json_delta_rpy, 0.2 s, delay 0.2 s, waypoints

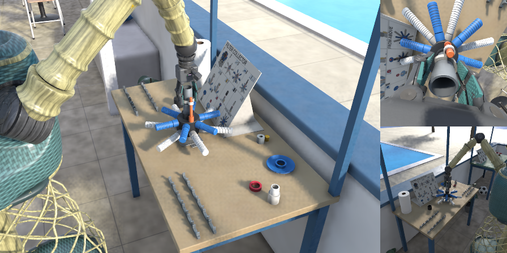R 707 -121 1014, 0 0 -100, -96 27 0, 53. Base. Camera -61 -1192 1775, 48 67 -57, 80 -60 -2

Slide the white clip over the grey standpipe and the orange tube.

{"arm": {"position": {"x": -0.2, "y": 0.5, "z": -11.4}, "rotation": {"roll": 0.2, "pitch": 0.2, "yaw": 0.0}, "grip": 0.39}}
